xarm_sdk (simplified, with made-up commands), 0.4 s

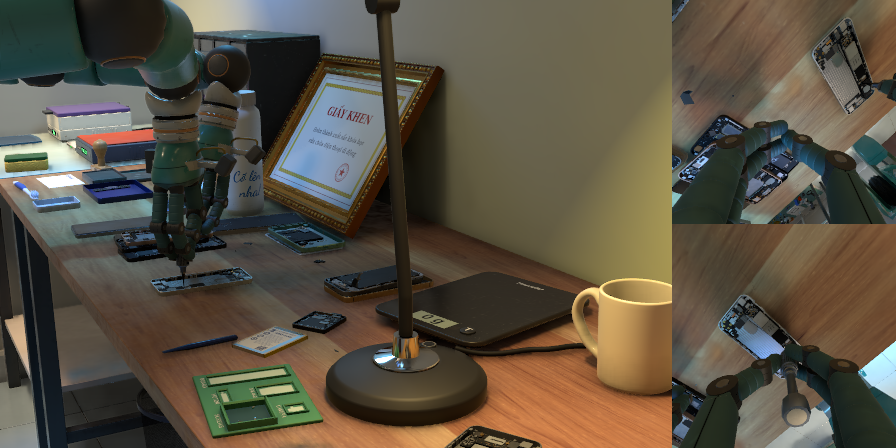R 517 -88 59, 0 0 -100, -72 -70 0, 3, tips 0 -10 145, 12 9 146, -12 13 145. L 580 46 55, -29 -12 -95, -70 -65 29, 0, tips 0 6 145, 12 -4 146, -12 -3 146. Base. Camera 172 -1256 391, 43 87 -25, 90 -45 -2
right.set_servo_cartesian([516.6, -88.0, 58.5, -179.8, -0.2, -45.8])
right.set_gripper_position(22)
right.move_thumb(0.0, -9.7, 145.0)
right.move_index(11.5, 8.6, 145.7)
right.move_middle(-11.5, 12.7, 145.2)
left.set_servo_cartesian([580.1, 45.6, 54.6, 163.1, 6.1, -48.7])
left.set_gripper_position(0)
left.move_thumb(0.0, 5.7, 145.1)
left.move_index(11.5, -3.9, 146.2)
left.move_middle(-11.5, -3.2, 146.3)
base.move(0.0, 0.0, 0.0)

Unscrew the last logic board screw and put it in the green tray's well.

right.set_servo_cartesian([516.6, -88.3, 56.6, -179.9, -0.2, -45.8])
right.set_gripper_position(0)
right.move_thumb(0.0, 9.7, 135.1)
right.move_index(11.5, -0.7, 141.8)
right.move_middle(-11.5, -9.7, 134.3)
left.set_servo_cartesian([580.3, 45.6, 54.5, 163.1, 6.1, -48.7])
left.move_thumb(0.0, 3.9, 144.4)
left.move_index(11.5, -2.4, 145.4)
left.move_middle(-11.5, -1.6, 145.9)
base.move(0.2, 0.0, 0.0)
